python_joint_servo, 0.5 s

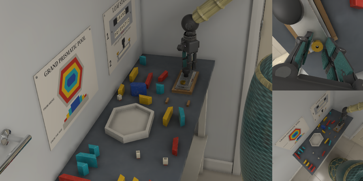R joints 143 33 14 108 -49 -48 140, 707 -341 911, 0 0 -100, 93 -36 0, 32. Torso joints 564. Base. Camera -259 1017 1791, 60 -60 -52, -73 -68 -5
arm.servo_j([2.496, 0.572, 0.241, 1.883, -0.859, -0.845, 2.444])
arm.gripper.move(0.032)
torso.move(0.564)
base.move(0.000, 0.000, 0.000)

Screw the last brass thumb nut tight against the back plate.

arm.servo_j([2.420, 0.740, 0.431, 1.881, -1.066, -1.004, 1.470])
